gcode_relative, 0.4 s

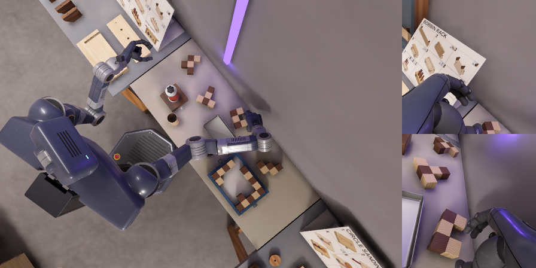R 548 -431 91, -2 2 -100, 72 70 0, 46, tips 15 17 124, 24 77 125, 6 77 125, -10 40 66, -21 39 59. L 531 130 262, 53 -63 -57, -77 -64 0, 39, tips 15 -20 124, 24 -74 126, 6 -73 125, -10 -40 66, -21 -39 59. Base. Camera 264 -341 1457, 8 5 -100, 57 -82 0

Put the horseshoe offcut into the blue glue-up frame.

T1 G91 G1 X7.7 Y7.7 Z-16.9 A-0.5 B-0.9 C8.1 S45.2
T2 G91 G1 X0.0 Y0.0 Z0.0 A0.0 B0.0 C0.0 S39.4
